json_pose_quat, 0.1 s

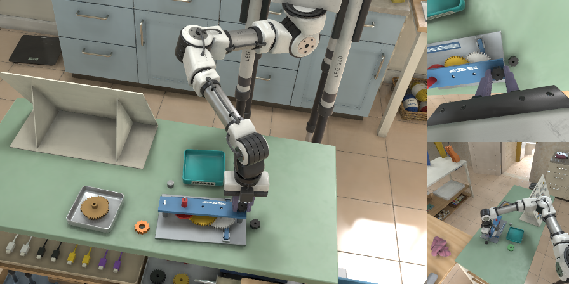R 758 -60 939, 0 0 -100, -24 97 0, 26. Base. Camera 1568 -23 2008, -69 -11 -72, -22 97 6
{"arm": {"position": [0.758, -0.060, 0.939], "rotation": [0.000, 0.119, -0.993, 0.001], "gripper": 0.026}, "base": [0.000, 0.000, 0.000]}

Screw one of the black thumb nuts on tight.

{"arm": {"position": [0.759, -0.061, 0.939], "rotation": [0.000, -0.134, -0.991, 0.001], "gripper": 0.000}}
